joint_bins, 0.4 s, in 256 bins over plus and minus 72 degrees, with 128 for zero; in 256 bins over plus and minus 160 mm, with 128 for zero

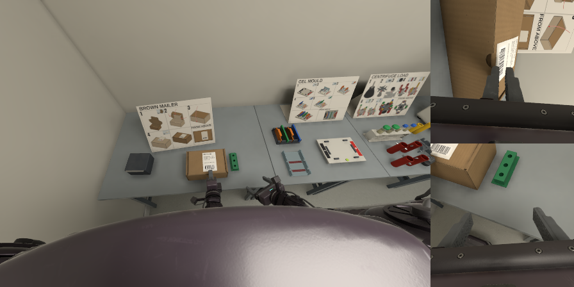R joints 33 74 -116 119 37 -21 -128, 306 -225 137, 64 30 -71, 43 -90 0, 91. L joints -12 3 -61 75 60 -2 -74, 390 -5 104, 93 2 -37, 37 0 93, 9. Torso joints 913. Base. Camera 121 -9 830, 53 -4 -85, -8 -100 0

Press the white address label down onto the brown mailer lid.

128 128 128 128 128 128 128 211 128 132 129 142 124 113 120 27 128 128 128 128
